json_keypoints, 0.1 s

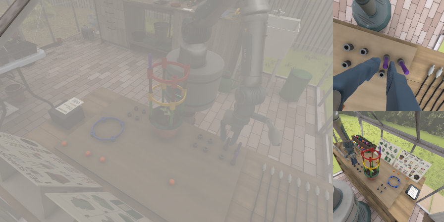R 285 426 897, 0 -1 -100, -22 98 -1, 21. Base. Camera 885 570 1533, -57 -49 -66, -68 73 4
{"arm": {"points": [285.2, 427.3, 1017.3, 289.3, 405.7, 897.5, 280.4, 446.2, 897.1]}, "base": [0.0, 0.0, 0.000]}

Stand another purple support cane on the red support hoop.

{"arm": {"points": [285.3, 425.1, 1006.9, 289.6, 403.8, 887.1, 280.6, 444.3, 886.7]}, "base": [0.1, 0.3, 0.000]}
